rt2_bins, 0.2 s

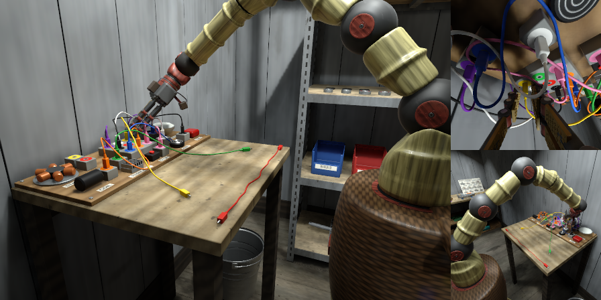R 835 -10 74, 43 55 -71, -77 64 3, 22. Base. Camera 192 737 310, 37 -87 -31, -92 -39 0

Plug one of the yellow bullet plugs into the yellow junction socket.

0 129 128 151 128 128 128 207 128 128 128
